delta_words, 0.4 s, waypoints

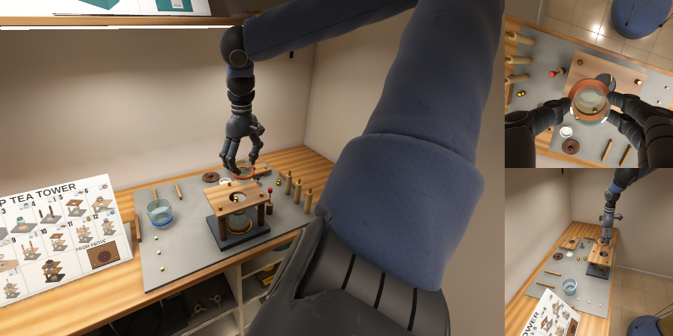R -30 395 652, 1 100 1, -75 1 -67, 49, tips 0 -36 176, 15 36 178, -15 36 178. Base. Head -62 32. Camera 1483, 0 53 85, 100 0 0

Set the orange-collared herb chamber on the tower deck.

R left 20 down 30 near 30 tipnear 1 close 15t500511497i500492498m500491498 B500500500 E501500
